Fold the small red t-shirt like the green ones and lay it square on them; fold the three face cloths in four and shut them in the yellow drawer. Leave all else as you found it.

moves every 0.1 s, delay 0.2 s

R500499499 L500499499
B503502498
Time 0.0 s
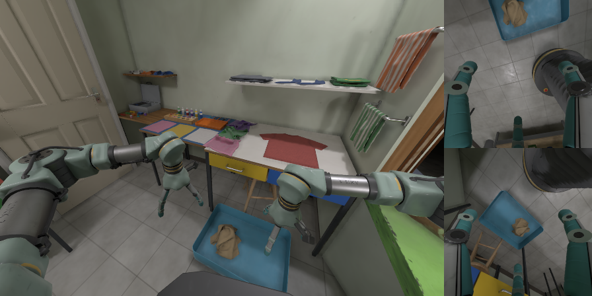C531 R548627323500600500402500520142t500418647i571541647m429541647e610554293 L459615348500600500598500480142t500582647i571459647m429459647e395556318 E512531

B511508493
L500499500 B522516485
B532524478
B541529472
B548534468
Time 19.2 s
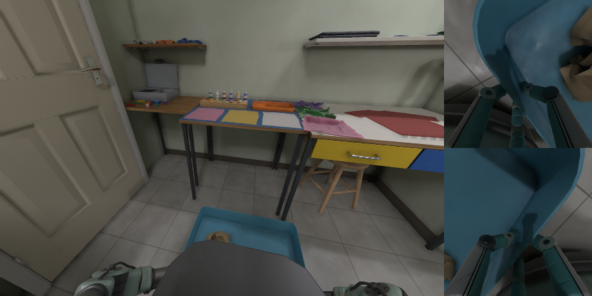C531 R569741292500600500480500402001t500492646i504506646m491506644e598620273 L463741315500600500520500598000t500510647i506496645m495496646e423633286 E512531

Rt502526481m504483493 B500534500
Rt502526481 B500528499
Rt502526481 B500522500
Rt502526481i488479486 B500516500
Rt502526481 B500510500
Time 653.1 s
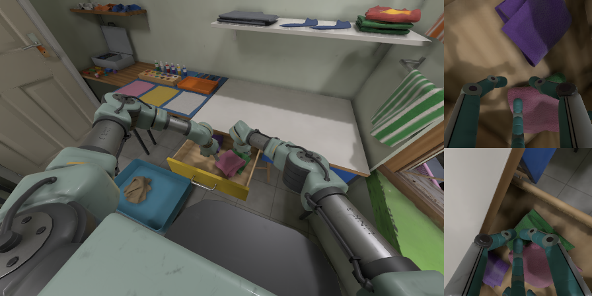C548 R530653385519590540462544419007t500488646i510506646m490506646e550579301 L487658381515594531542466584044t500530646i525485647m474485646e425562341 E522548

hold
hold
hold
hold
hold
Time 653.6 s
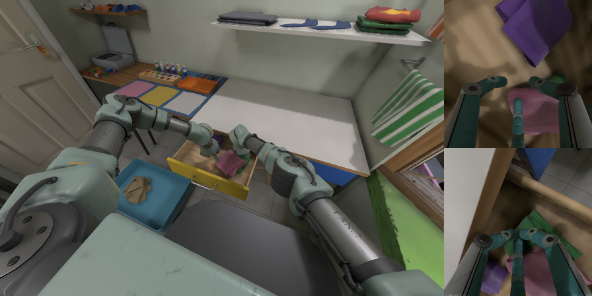C548 R530657386519589541462545419007t500488646i510506646m490506646e544582300 L487659381515594531542466584044t500530646i525485647m474485646e425563341 E522548

hold
L501498498
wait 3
R501499496 L500500498
R500501495 L500502498
R500504493 L499504497
R499506492 L499505497
R500508493 L499505497
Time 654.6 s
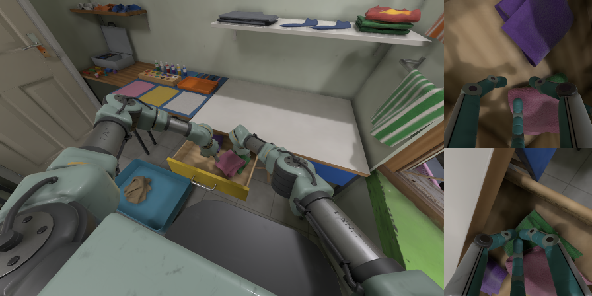C548 R530658386520589541462545419007t500488646i510506646m490506646e545582300 L487659381515594531542466584044t500530646i525485647m474485646e425563341 E522548

R500508494 L500506498
R500508495 L500506498
R500507496 L500506498
R500507496 L500505498
R501504497 L500504498
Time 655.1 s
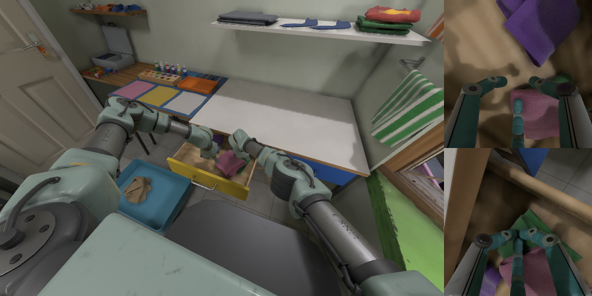C548 R529662384519589541462545419007t500488646i510506646m490506646e544585299 L487663380515594531542466584044t500530646i525485647m474485646e425565341 E522548

L500503498
R501499497
R501498496 L501500499
hold
Rm500501500
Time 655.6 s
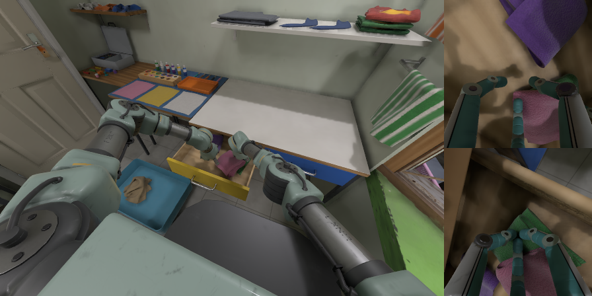C548 R529665384519589541462545419007t500488646i510506646m490505646e539586298 L487665380515594531542466584044t500530646i525485647m474485646e426567341 E522548

Lm500500501
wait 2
Rm500501501
R501498496501499500500
R501499496503498499500
R502499496504497499500m500501500
R502500496504496499500
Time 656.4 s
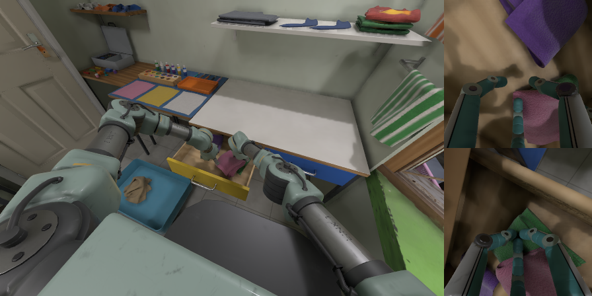C548 R529665384519589541462545419008t500488646i510506646m490506647e540586298 L487665380515594531542466584043t500530646i525485647m474485647e426567341 E522548

R502500496503496499500e512500501
Lm499499500
hold
hold
hold
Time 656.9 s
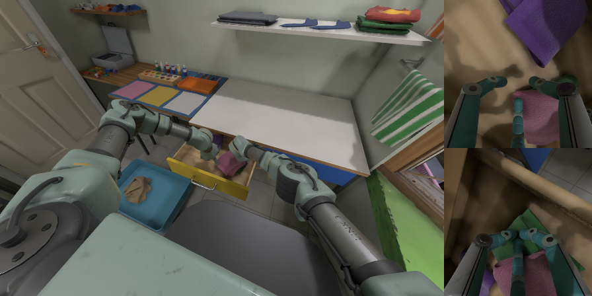C548 R529666384519587546467550420008t500488646i510506646m489506647e548587299 L487665380515594531542466584043t500530646i525485647m474485647e426567341 E522548

Lm500499499
R501498497
R502498496
R503498495
Ri501500501
Lm499499501
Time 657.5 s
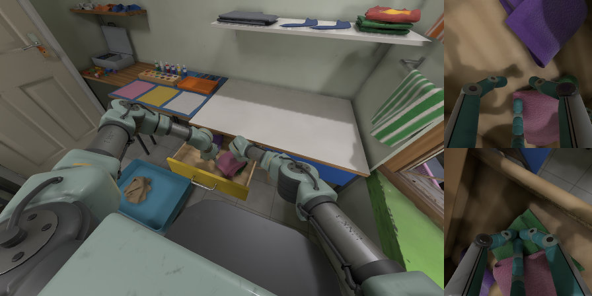C548 R530666384519587546467550420008t500488646i510506646m489506647e549586299 L487665380515594531542466584044t500530646i525485647m474485646e426567341 E522548

hold
R500498498
Ri501501500 Lm500500501
L499499499
L497499499
Rm500501499 L495500499
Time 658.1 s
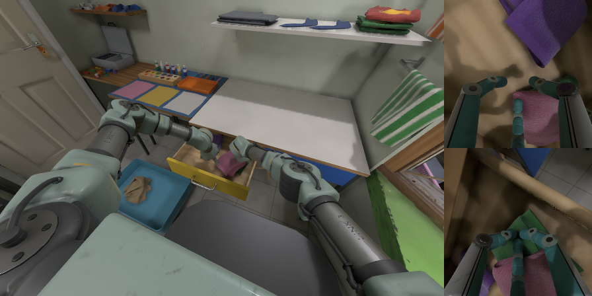C548 R530666383519587546467550420008t500488646i510506647m489506647e550586299 L487665380515594531542466584044t500530646i525485647m474485647e426567341 E522548

L493499499
L491499499499500500500
Rm500501500 L490498499
Rm500501501 L490498499499500500500m501500499
L491498499499500501500
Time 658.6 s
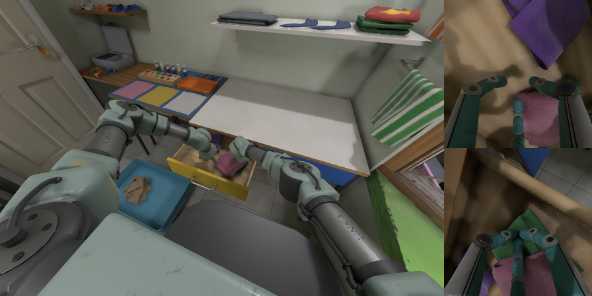C548 R530666383519587546467550420008t500488646i511506647m490506646e550586299 L484666380515594530542466584044t500530646i525485647m473485647e424567340 E522548

L491499499
L491499500499500501500
Ri500500501 L490499500
L490498500498500500500
L491498499
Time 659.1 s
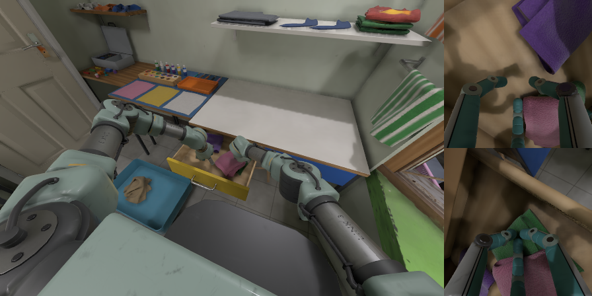C548 R530666383519587546467550420008t500488646i511506647m490506646e550586299 L480666380514595529542468585043t500530646i525485647m475485646e421566339 E522548

L491498499499500501500
L491498499499500501500
Rm500501501 L491498499499500501500
Ri501500500 L491499499
Ri501500499 L492499499499500501500
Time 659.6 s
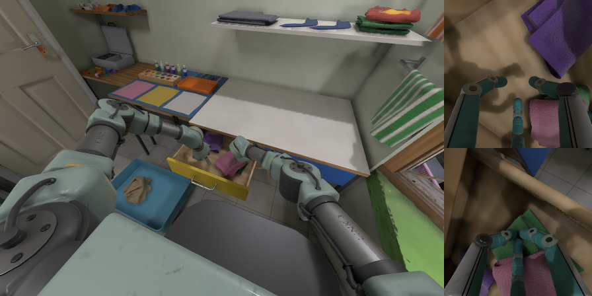C548 R530666383519587546467550420008t500488646i510506647m490506646e550586299 L475666381514595527542470586043t500530646i525485647m475485646e419565339 E522548

L494499499
L496498499
hold
Rm500501500
hold
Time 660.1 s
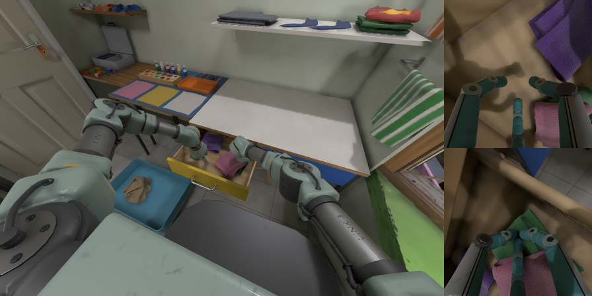C548 R530666383519587546467550420008t500488646i511506646m490506647e550586299 L472666381513596525542472586043t500530646i525485647m475485646e417565338 E522548

hold
Ri500500501 L501495499
Rm500501500 L503491499
L506486499501500500500
L508484499
L510485499502500499500
Ri500501500m500501499 L512488499
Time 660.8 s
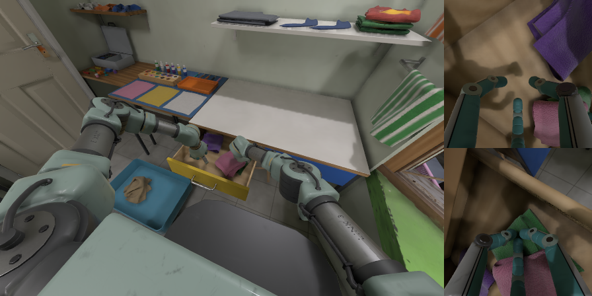C548 R530666383519587546467550420008t500488646i511506647m490506647e550586299 L472664381513596525542472586043t500530646i525485647m475485646e417564338 E522548

L516492498
L518494498501500499500
Rm499501500 L519496498502500499500
L518497498e515501505
Rm499501501 L517499498502500500500e516502505
